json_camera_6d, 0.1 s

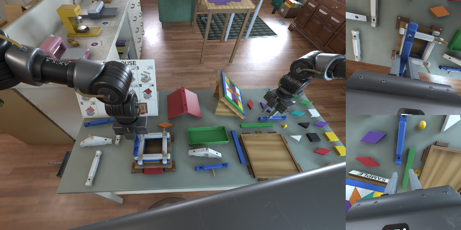R 476 -8 752, -1 59 81, 41 74 -53, 30. L -141 93 589, 1 59 81, 100 -3 2, 17. Base. Head -12 54. Camera 691, 0 -59 -81
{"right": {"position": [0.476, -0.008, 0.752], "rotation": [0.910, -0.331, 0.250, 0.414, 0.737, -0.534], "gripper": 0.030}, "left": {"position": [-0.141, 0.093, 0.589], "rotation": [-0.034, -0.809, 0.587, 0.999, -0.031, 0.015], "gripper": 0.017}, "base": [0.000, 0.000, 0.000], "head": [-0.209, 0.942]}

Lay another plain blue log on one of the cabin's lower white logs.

{"right": {"position": [0.512, -0.010, 0.762], "rotation": [0.968, -0.203, 0.147, 0.250, 0.782, -0.570], "gripper": 0.030}, "left": {"position": [-0.141, 0.093, 0.589], "rotation": [-0.034, -0.808, 0.588, 0.999, -0.031, 0.015], "gripper": 0.009}, "base": [0.000, 0.000, 0.000], "head": [-0.209, 0.942]}
